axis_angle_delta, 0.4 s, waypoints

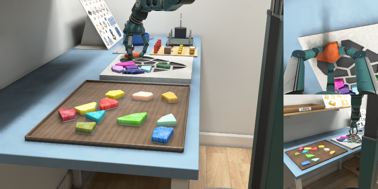R 429 -449 35, 0 0 -100, -72 69 0, 49, tips 0 -34 152, 27 16 152, -29 17 152. Base. Camera 262 1184 395, 8 -94 -32, -100 -8 0

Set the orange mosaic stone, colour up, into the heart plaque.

rotation: 0.02 0.01 1.00 0.5; gripper: 5.2; thumb: 0.0 -0.2 0.0; index: 0.1 0.1 0.0; middle: -0.1 0.1 0.0
